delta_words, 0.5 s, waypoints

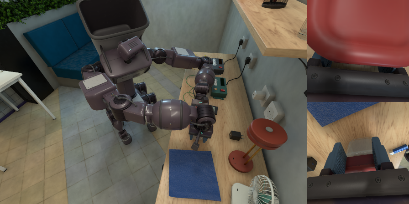R 177 606 360, 1 100 6, -96 0 28, 49. L 221 660 523, -22 62 -75, -96 0 28, 77. Camera 683, -4 70 71, 100 6 0

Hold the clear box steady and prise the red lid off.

R left 14 up 2 near 16 tipaway 0 close 5 L up 1 tipaway 0 open 17
